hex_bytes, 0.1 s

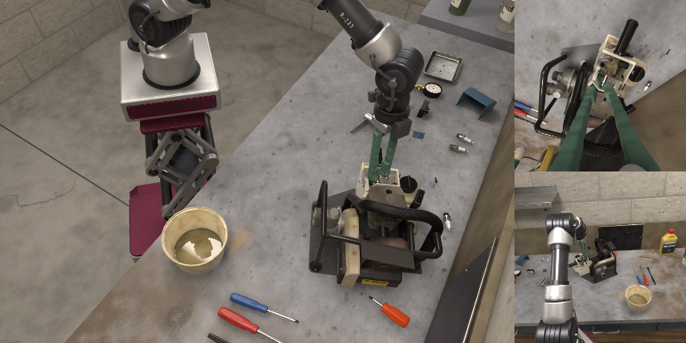R 281 715 539, 7 99 -15, 90 0 43, 14. Camera 895, 0 80 60, 100 0 0

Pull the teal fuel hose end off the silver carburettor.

80B7FF831800800800DAC
